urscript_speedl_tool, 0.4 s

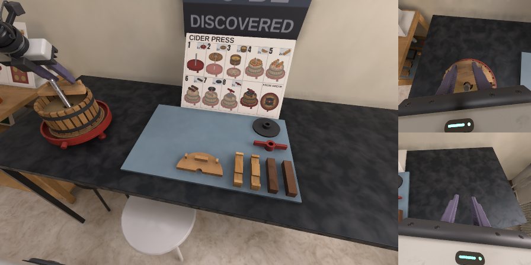R 543 294 201, 33 75 58, 87 0 -50, 34. L -463 301 541, -6 84 53, 99 1 10, 42. Base. Head 12 46. Camera 492, 0 72 70, 100 0 0

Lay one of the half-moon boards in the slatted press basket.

speedl(in_tool([0.000, 0.000, 0.000, 0.00, 0.00, 0.00]), a=5) # right
rq_move(187) # right
speedl(in_tool([-0.031, 0.000, 0.036, 0.00, -0.01, 0.00]), a=5) # left
rq_move(192) # left
set_base([0.000, 0.000, 0.000])
set_head([0.00, 0.00])
